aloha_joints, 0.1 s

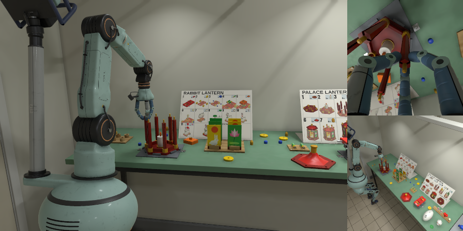R joints 8 -1 114 2 57 -41, 364 -53 977, -1 0 -100, 85 53 -1, 14, tips 0 -16 146, 13 7 146, -12 7 146. Torso joints 178. Base. Camera -892 -522 1274, 95 24 -21, 24 -97 -4
[0.148, -0.024, 1.987, 0.033, 1.001, -0.716, 0.10, 0.000, -0.016, 0.146, 0.013, 0.007, 0.146, -0.012, 0.007, 0.146, 0.178, 0.000, 0.000, 0.000]

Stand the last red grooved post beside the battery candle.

[0.147, -0.019, 1.995, 0.033, 0.988, -0.715, 0.00, 0.000, -0.007, 0.142, 0.002, 0.001, 0.140, -0.001, 0.000, 0.140, 0.178, 0.000, 0.000, 0.000]
